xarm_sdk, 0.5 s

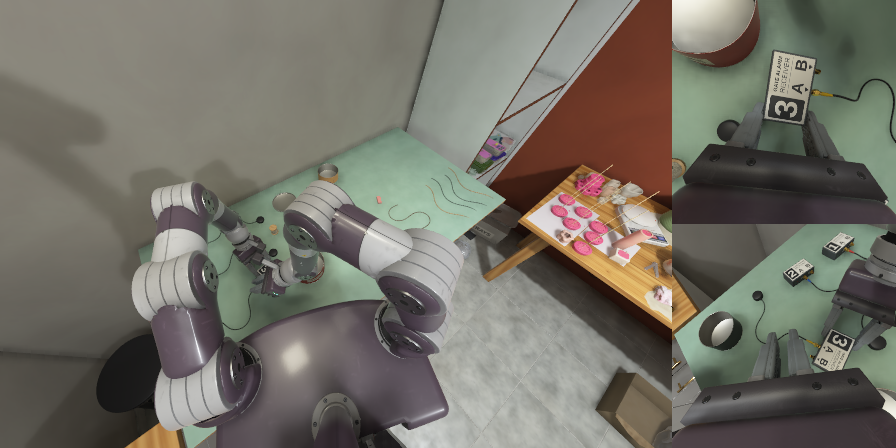R 301 162 151, 16 74 -65, 96 -26 -5, 16. L 412 162 50, -35 -19 -92, -60 80 6, 54. Base. Camera 12 -18 844, 54 -15 -83, -26 -97 0
right.set_servo_cartesian([300.6, 162.2, 150.8, -175.7, -49.1, 71.7])
right.set_gripper_position(144)
left.set_servo_cartesian([411.7, 162.2, 49.8, 176.1, -22.8, -141.8])
left.set_gripper_position(491)
base.move(0.0, 0.0, 0.0)

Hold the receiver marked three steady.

right.set_servo_cartesian([322.8, 170.2, 138.9, -177.5, -49.0, 71.6])
left.set_servo_cartesian([383.4, 204.4, 90.0, 163.1, -22.9, -95.7])
left.set_gripper_position(401)
base.move(0.0, -0.1, 0.0)
